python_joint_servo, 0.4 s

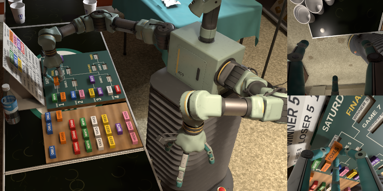R joints 72 75 -78 70 -121 105 -15, 421 -596 764, -6 10 -99, -91 41 10, 25, tips 0 -23 147, 14 12 144, -16 12 144. L joints 131 50 -116 84 -108 123 -102, 495 363 1044, 0 0 -100, 0 -100 0, 142, tips 0 82 147, 71 -41 147, -71 -41 147. Torso joints 243. Base. Camera 1122 836 1928, -52 -57 -63, -76 65 5
right.servo_j([1.259, 1.303, -1.365, 1.213, -2.105, 1.839, -0.255])
right.gripper.move(0.025)
right.move_thumb(0.000, -0.023, 0.147)
right.move_index(0.014, 0.012, 0.144)
right.move_middle(-0.016, 0.012, 0.144)
left.servo_j([2.284, 0.869, -2.028, 1.469, -1.889, 2.144, -1.784])
left.gripper.move(0.142)
left.move_thumb(0.000, 0.082, 0.147)
left.move_index(0.071, -0.041, 0.147)
left.move_middle(-0.071, -0.041, 0.147)
torso.move(0.243)
base.move(0.000, 0.000, 0.000)

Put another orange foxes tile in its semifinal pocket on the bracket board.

right.servo_j([1.224, 1.293, -1.366, 1.157, -2.075, 1.806, -0.290])
right.gripper.move(0.010)
right.move_thumb(0.000, -0.017, 0.144)
right.move_index(0.012, 0.008, 0.143)
right.move_middle(-0.014, 0.008, 0.143)
